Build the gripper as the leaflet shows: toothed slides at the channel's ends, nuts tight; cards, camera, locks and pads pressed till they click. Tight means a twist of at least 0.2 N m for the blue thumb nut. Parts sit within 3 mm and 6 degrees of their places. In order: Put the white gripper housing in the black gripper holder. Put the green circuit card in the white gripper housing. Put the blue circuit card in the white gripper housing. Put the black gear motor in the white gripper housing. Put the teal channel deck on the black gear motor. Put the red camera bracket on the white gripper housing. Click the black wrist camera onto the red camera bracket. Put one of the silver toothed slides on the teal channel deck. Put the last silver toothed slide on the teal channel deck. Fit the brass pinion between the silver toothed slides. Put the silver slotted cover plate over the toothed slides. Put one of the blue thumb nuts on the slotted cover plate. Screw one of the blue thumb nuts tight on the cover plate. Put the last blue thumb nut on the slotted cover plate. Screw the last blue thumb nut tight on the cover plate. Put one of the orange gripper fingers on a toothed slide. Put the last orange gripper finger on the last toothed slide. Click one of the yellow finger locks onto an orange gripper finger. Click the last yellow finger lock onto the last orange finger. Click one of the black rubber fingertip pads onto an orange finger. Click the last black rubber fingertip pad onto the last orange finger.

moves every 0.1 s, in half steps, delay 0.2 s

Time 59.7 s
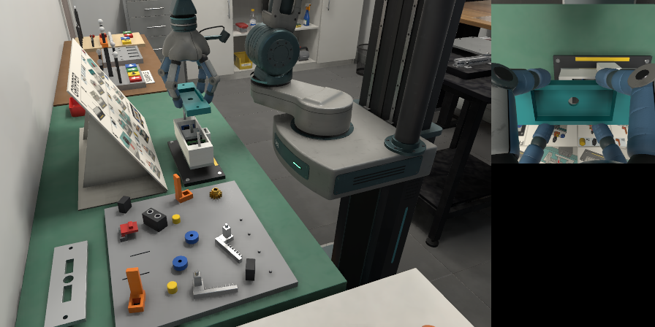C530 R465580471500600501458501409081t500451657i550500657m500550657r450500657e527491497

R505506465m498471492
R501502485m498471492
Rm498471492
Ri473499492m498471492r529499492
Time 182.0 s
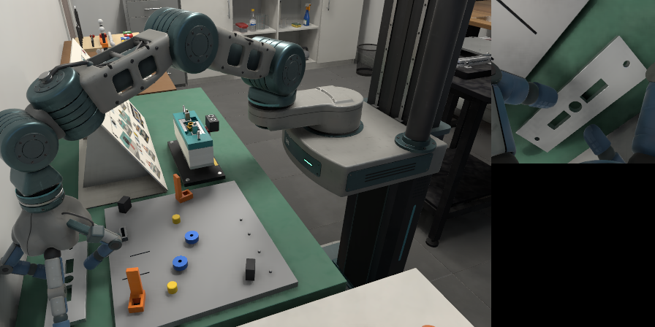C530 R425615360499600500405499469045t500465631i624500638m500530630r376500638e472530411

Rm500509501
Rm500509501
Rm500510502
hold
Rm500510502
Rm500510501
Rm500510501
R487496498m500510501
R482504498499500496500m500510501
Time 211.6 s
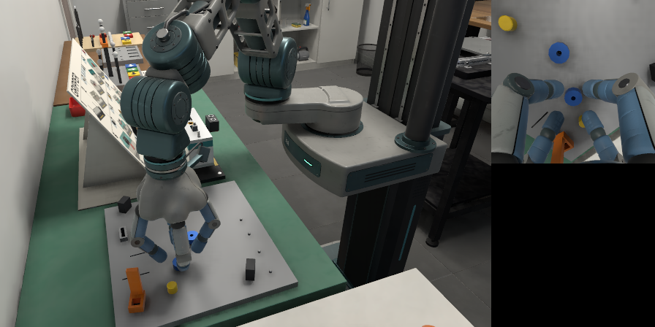C530 R471605366501600501532500405038t500472657i529500658m500530658r471500658e495506424

Rt500498501
hold
R500504500
R500514500
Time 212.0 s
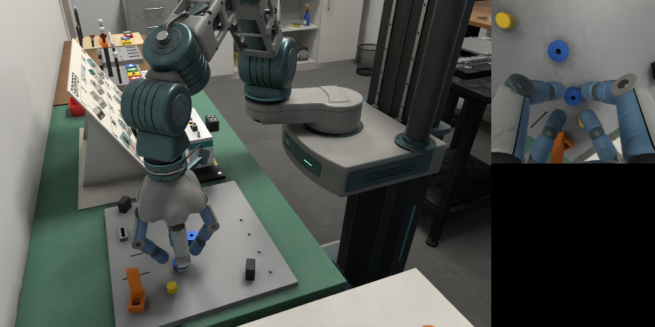C530 R470605366501600500532500405035t500473657i527500657m500527657r473500657e495506424

R500520500
R500520500
R500514500t500512500i488500500m500488500r512500500
R500508500
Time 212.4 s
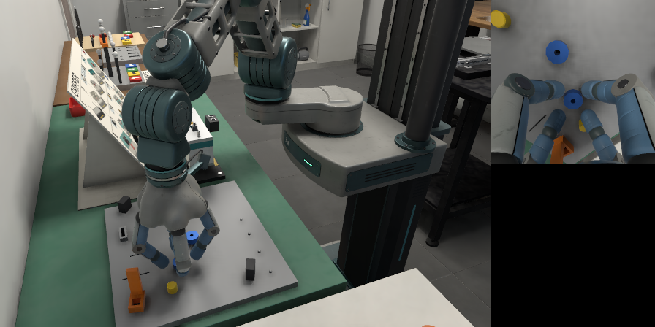C530 R470609366501600500532500405036t500472657i527500657m500528658r473500657e494507423

R500504500t500509500i491500500m500491500r509500500
Rt500503497i494500496m500493496r506500496
R500504500t500508494i485500491m500484491r515500491
Rt500514491i478500486m500477486r522500486
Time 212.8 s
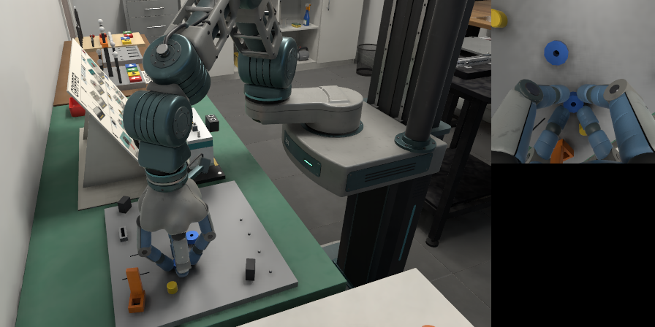C530 R470610366501600500532500405020t500481658i520500658m500520659r480500658e494507422

Rt500513493i479500488r521500488
Rm500479488
hold
hold
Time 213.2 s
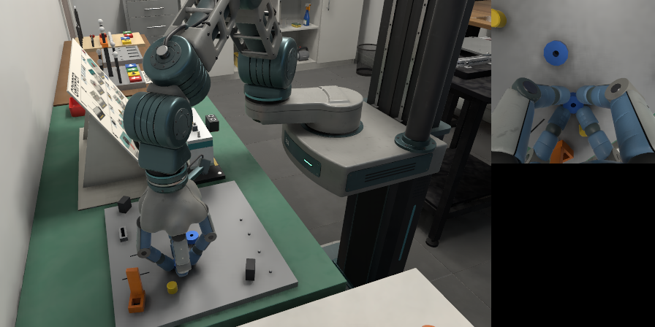C530 R470610366501600500532500405018t500482656i519500657m500519657r481500657e494507422

R500494500
R500486500
R500476500
R499466504
R500448525
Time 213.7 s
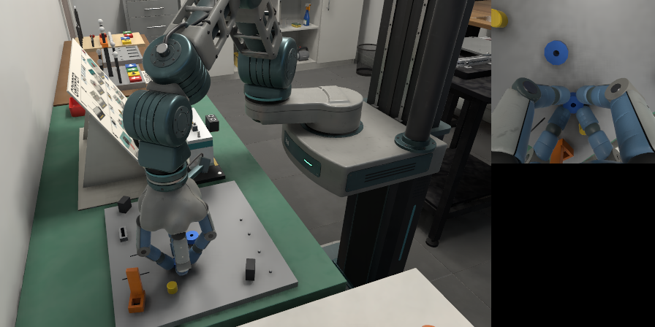C530 R470609366501600500532500405018t500482656i519500657m500519657r481500657e494507423

R501432551500498500500
R502420571500490500500
R501418580500480500500
R502424590500464500500
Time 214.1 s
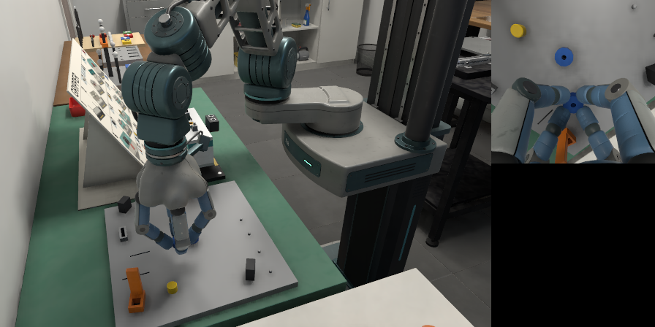C530 R471597373500600499533499406018t500482656i519500657m500519657r481500657e498499435

R501434601502450499500
R502448609502440499500
R502464614502434499500
R503480618504430499500
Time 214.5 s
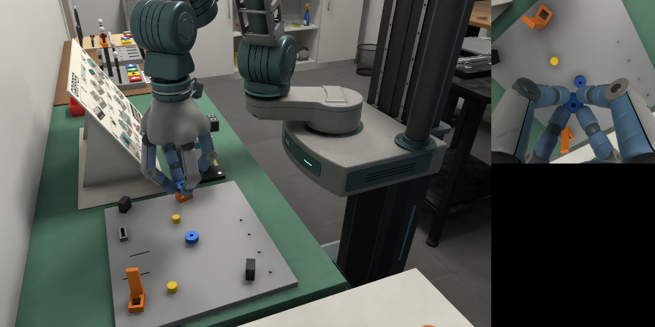C530 R471582392500600499558499419018t500482656i519500657m500519657r481500657e503492456

R504494621504430499500
R502502622502434499500
R503506618502440499500
R503508605502450499500
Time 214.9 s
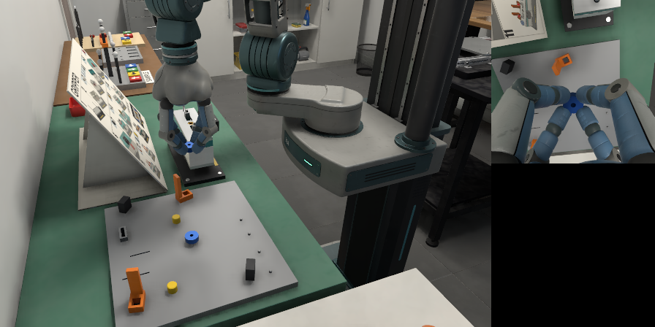C530 R472578417500600500590500456018t500482656i519500657m500519657r481500657e511489476

R502512586502462499500
R501514563502478499500t500511494m500478487
R500512542502488499500
R499506522
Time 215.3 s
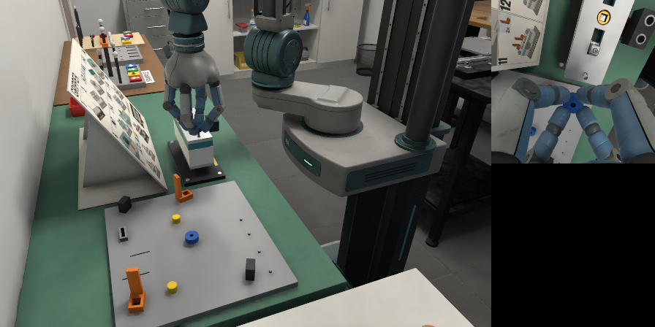C530 R472580436500600500599500486018t500482656i519500657m500519657r481500657e516489487

hold
hold
hold
hold
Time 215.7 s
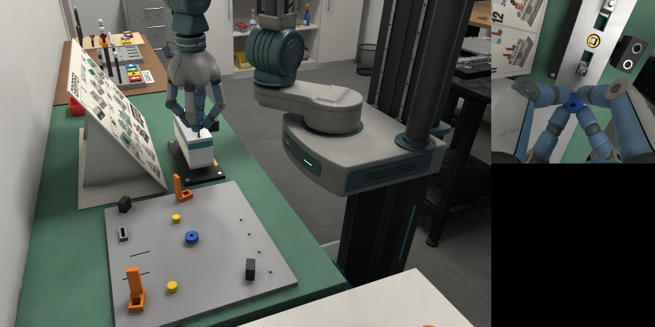C530 R472581441500600501600500491018t500481656i519500657m500519657r481500657e518489489

R500504500
R500508500499500498500
R500512500
R500512500
R500510500
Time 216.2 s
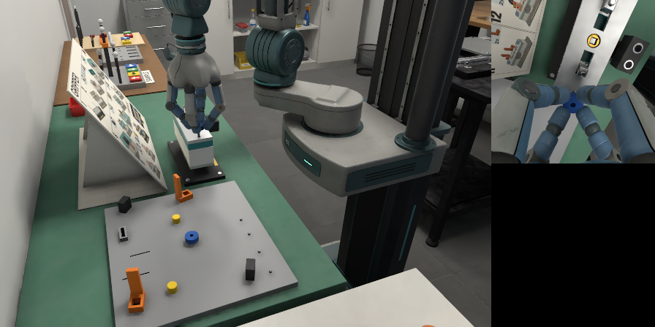C530 R472583441501600501600499491018t500481656i519500657m500519657r481500657e518489489

R500510500
R500512500
R500512500t500511495i480499488r521499488
Ri480499488r521499488
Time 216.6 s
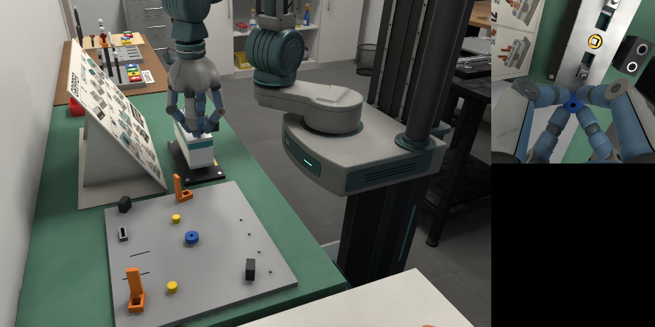C530 R472585441501600500600499491018t500481656i519500657m500519657r481500657e517489488

R500500500i480499489r521499488
Ri480499489m500479488r521499488
Ri480499489r521499488
Ri480499489r521499488
Ri480498489r521498488
Ri480498489r521498488
R500500500500512500500t500513494i477498487m500476486r524498486
R500500500501554502500t500514493i475498485m500474484r526498484
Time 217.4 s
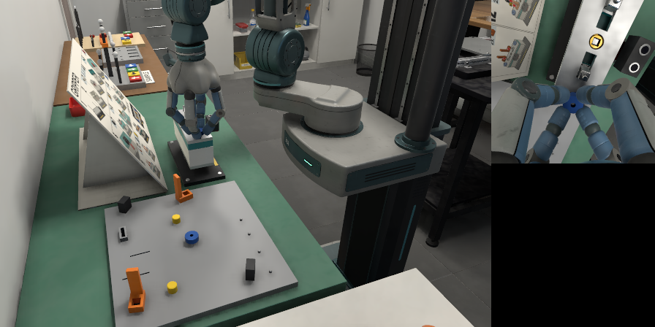C530 R472585441501600500600499491018t500481656i519500656m500518657r482500657e517489488

R500500500501594502500t500515493i475498485r526498484
R500500500501616502500i475498485r526498484
R500500500501620502500i475498485r526498484
R500500500501620502500i475498485r526498484
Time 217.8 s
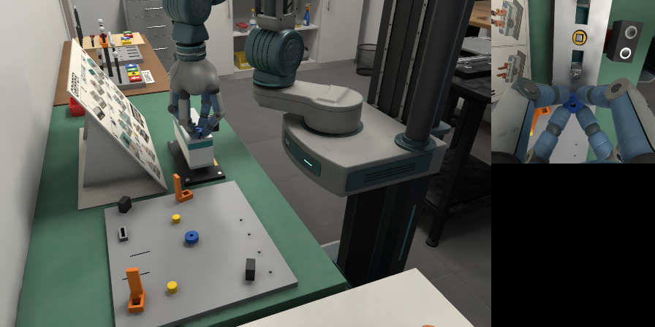C530 R472585441500600500585500448018t500481656i519500656m500518657r482500657e517489488

R500500500500620500500i475498485r526498484
R500500500500620500500i475498485m500473483r526498484
R500500500500618500500i475498485r526498484
R500500500500618500500i475498485r526498484
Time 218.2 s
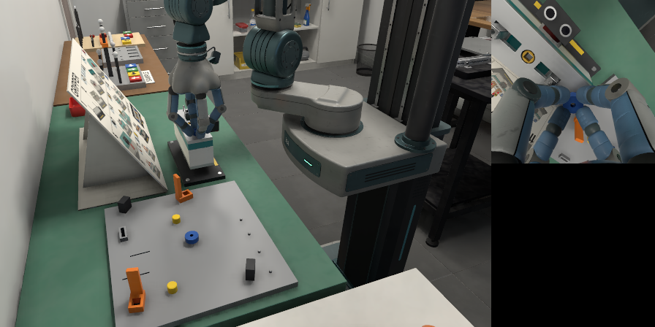C530 R472585441500600500514500401018t500481656i519500656m500518657r482500657e518489487

R501500502500620500500i475498485r526498484
R500500500500620500500i475498485r526498484
R500500500500620500500i475498485r526498484e499500498
R500500500500620500500i475498485r527498483
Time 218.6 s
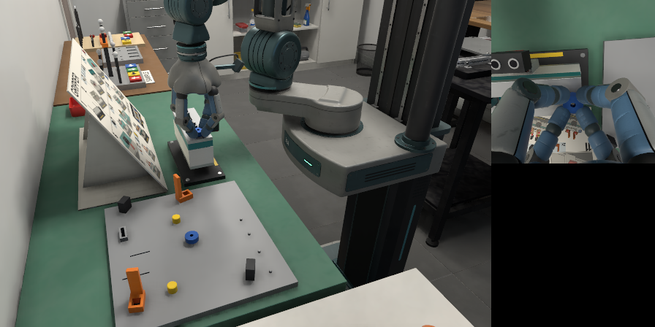C530 R472586441500600500434500425018t500481656i519500656m500518657r482500657e519489486

R501500502500620500500i475498485r527498483
R500500500500620500500i475498485r526498484
R500500500500620500500i475498485r526498483
R500500500500620500500i475497485r526497483
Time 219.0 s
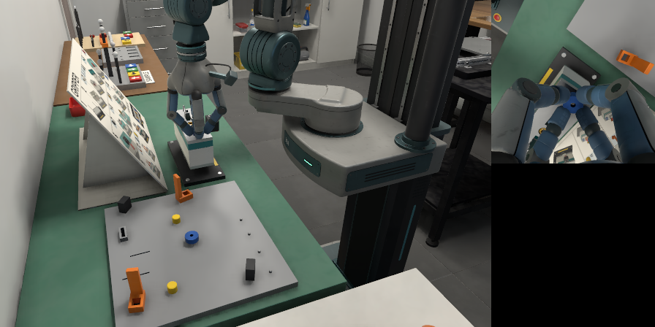C530 R472586441500600501400500502018t500481656i519500656m500518657r482500657e520489485

R500500500501620502500i475497485r526497483
R500500500501618502500i475497485r526497484e501500504
R500500500501618502500i475497485r526497484
R500500500498620501500i475497485r526497484e499500503
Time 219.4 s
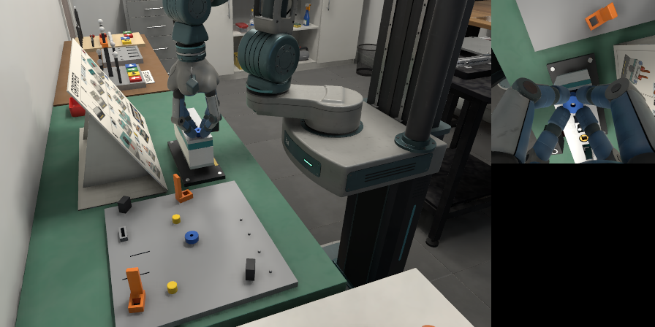C530 R472586441500600501437499578018t500481656i519500656m500518657r482500656e521490484

R500500500500620500500i475497485r526497484
R500500500500620500500i475497485r526497484e504500499
R500500500501610502500i475497485r526497483
R500500500501566502500i475497485r526497484
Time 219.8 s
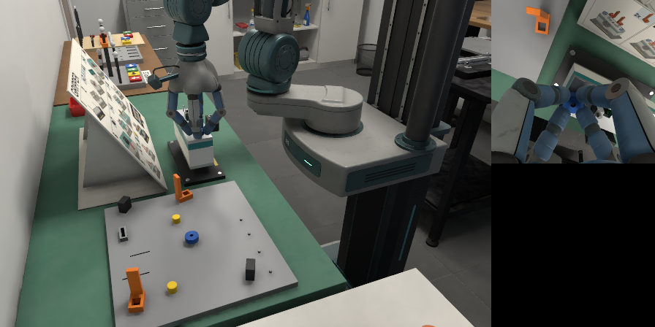C530 R472586441500600500518500598018t500481656i519500656m500518657r482500656e521490484

R500500500500524500500i475497485r526497483
Ri475497485r526497484
R500500500500500500500i475497485r526497484
Rt500514493i476497486m500475485r525497485
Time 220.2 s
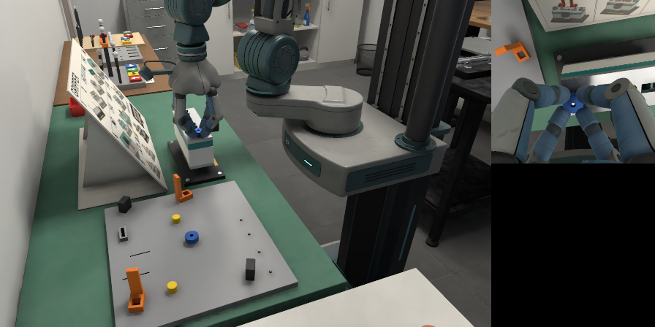C530 R472586441500600500556500583018t500481656i519500656m500518657r482500656e522490483

R500496500t500507497i488498494m500487494r513498494
R500490500t500499500i501500500m500501500r499500500
R500486500500470500500t500498500i502500500m500502500r498500500
R500480500500424500500t500497500i503500500m500503500r497500500
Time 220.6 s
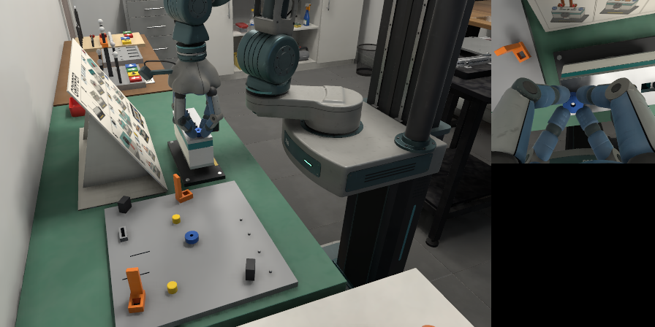C530 R472585441500600501556499583020t500480657i520500657m500519657r481500657e522490484

R501484502500392500500
R500494500499380498500t500497500i503500500m500503500r497500500
R500500500499380498500t500498500m500503500r497500500
R500502500500380500500i502500500
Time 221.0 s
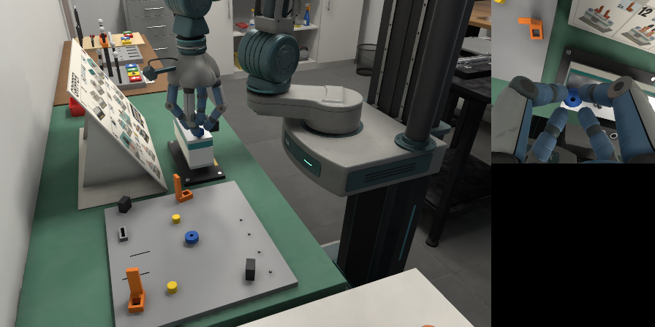C530 R472582441500600500503500600025t500478657i522500657m500522657r478500657e523490486

R500500500500380500500t500499500
R500500500500380500500t500499501i501500501m500501500
R500500500500380500500
R500500500500380500500
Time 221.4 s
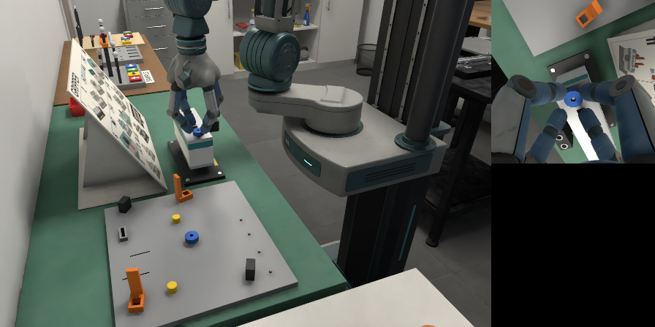C530 R472582441500600500418500557030t500476657i524500657m500524657r476500657e521490487

R500500500499380498500
R500500500499380498500
R500500500500380500500
R500500500500380500500
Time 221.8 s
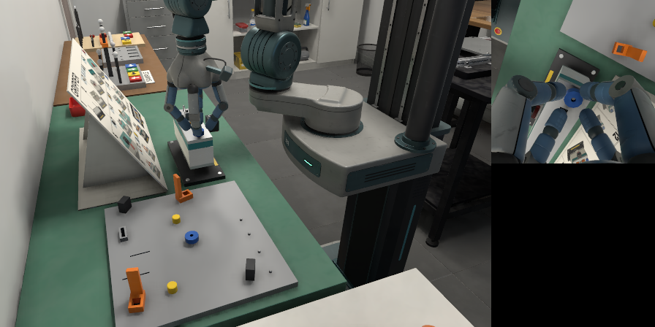C530 R472582441500600500403500474031t500475658i525500658m500525657r476500657e520489488

R500500500500380500500
R500500500500380500500
R500500500500380500500
R500500500500380500500
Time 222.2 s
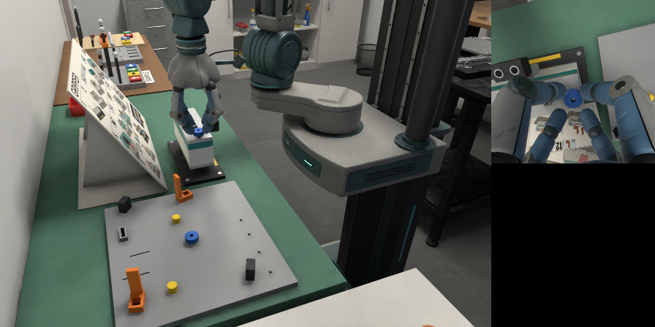C530 R472582441500600500458500409031t500475658i525500658m500525657r476500657e519489489

R500500500500380500500
R500500500500380500500
R500502500500380500500
R500508500500380500500t500502500i498500500m500499500
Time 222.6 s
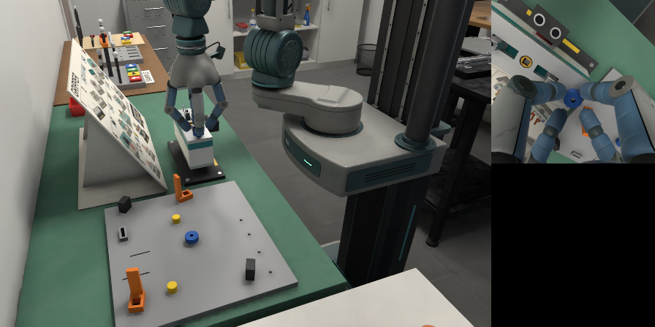C530 R472582441500600500542500409031t500475658i525500658m500525657r476500657e519489489

R500514500500380500500t500506500i495500500m500495500r504500500
R500516500500380500500i495500500
R500512500500442500500t500506500i494500500m500495500r504500500
R500506500501536502500t500502499i499500499m500499500r499500500
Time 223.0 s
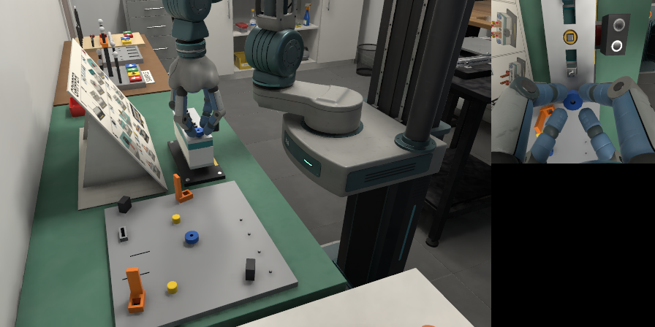C530 R472585441501600500597500474023t500479658i521500658m500522657r478500657e517489488

R502502499501600502500t500508495i488500494m500489494r511500495
R502502499500622500500t500515492i479500488m500478488r521500489
R500502500500626500500t500519490i473500484m500473484r527500485
R500500500500624500500m500473484r526500485e497498503
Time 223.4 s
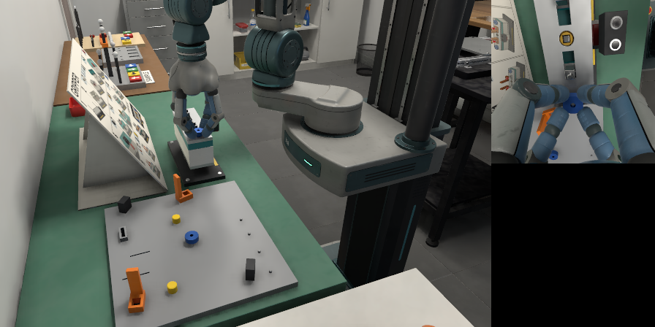C530 R472586441500600500572500431020t500481657i519500657m500520657r479500657e518489488

R499500498500622500500
R500500500500622500500
R499500498500624500500
R499500498501624502500
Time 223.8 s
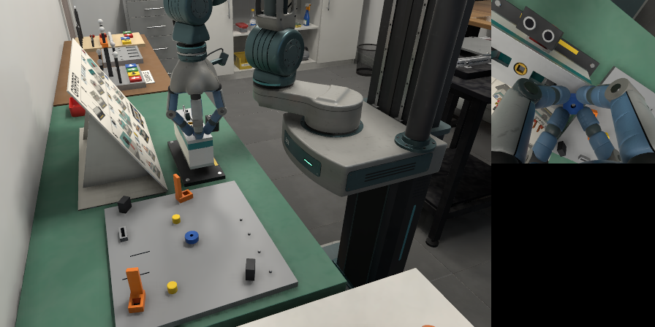C530 R472586442500600501492501400019t500482657i519500657m500520657r480500657e517489488

R500500500500622500500
R498500501500622500500
R498500501500624500500
R498500501500624500500
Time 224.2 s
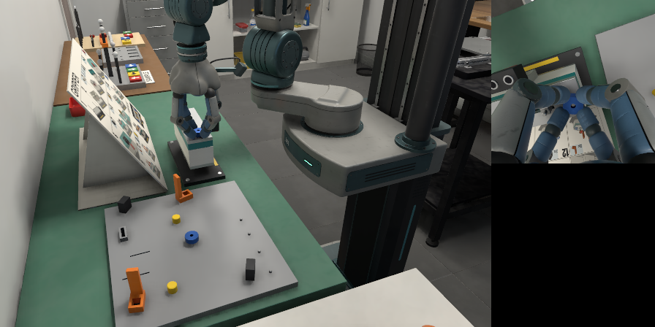C530 R473586441500600500417500444019t500482657i518500657m500520657r480500657e518489487

R498500501500624500500
R499500503501622502500e501500502
R499500503501622502500
R499500503500624500500
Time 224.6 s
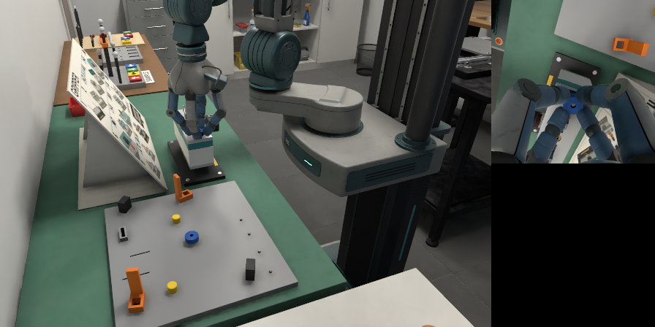C530 R472586441500600501404500529019t500482657i518500657m500520657r480500657e519489486

R501500502500624500500
R501500502500624500500
R501500502501622502500
R501500502500622500500
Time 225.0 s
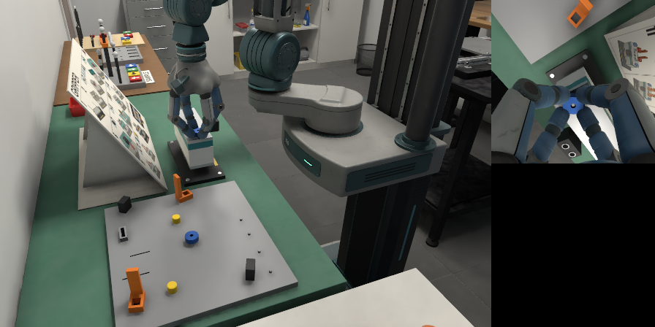C530 R472586441500600500453500588019t500482657i518500657m500520657r480500657e519489486

R501500502500622500500e507502495
R503500501500622500500
R503500501502592499500
R503500501502544499500
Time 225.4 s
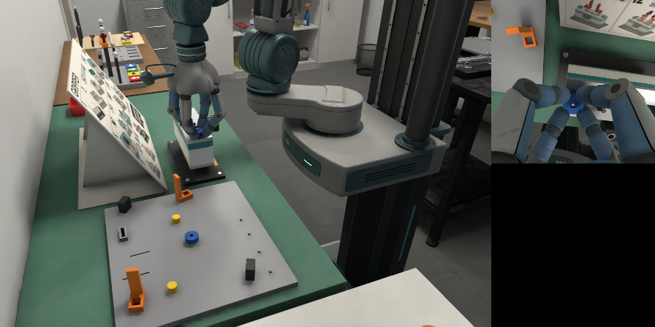C530 R472586441500600500549500587019t500482657i518500657m500520657r480500657e522490484

R503500501500512500500
hold
hold
R503494501t500512494i482501490m499480489r519501490
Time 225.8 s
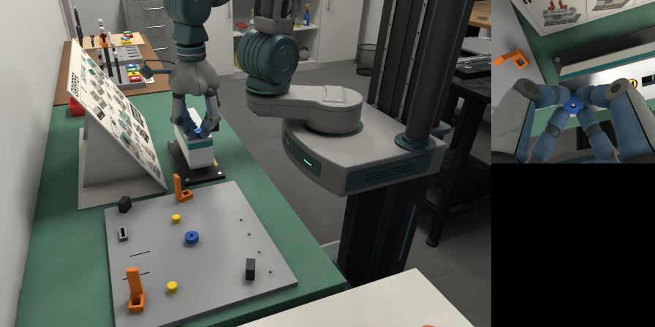C530 R472586441500600500566500575019t500482657i518500657m500520657r480500657e522490483

R503488501502490499500t500504499i495500498m500494498r506500498
R503482501500448500500t500499500i501500500m500501500r499500500
R503478501500404500500t500497500i503500500m500503500r497500500
R501486502500380500500i504500500m500504500r496500500
R499498498500376500500t500496500i504500500r497500500
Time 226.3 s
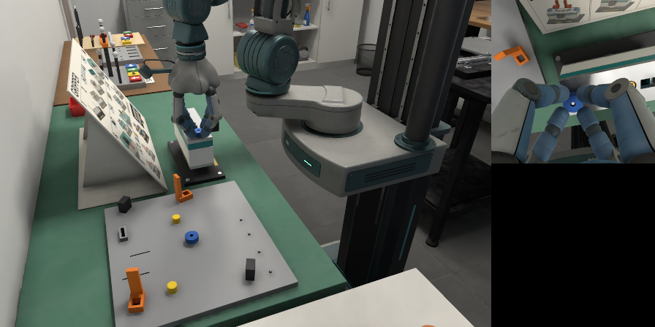C530 R472584441500600500546500589020t500481657i519500657m500520657r480500657e523490485

R499500498500376500500t500497500i503500500r498500500
R500500500500378500500m500502500
R500500500499378498500i502500500
R499500498499376498500t500499500
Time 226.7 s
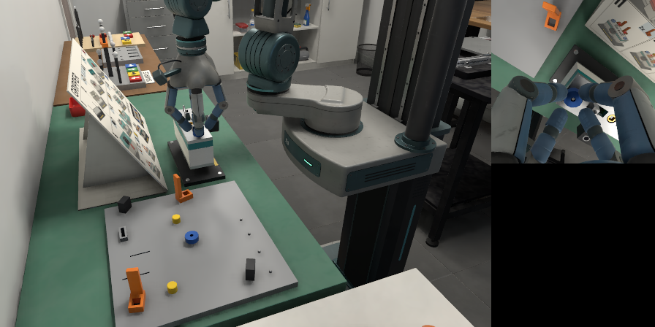C530 R472583441500600500459499591028t500476657i523500657m500524657r476500657e521490487

R500500500500376500500
R500500500500378500500
R500500500500378500500
R500500500500376500500
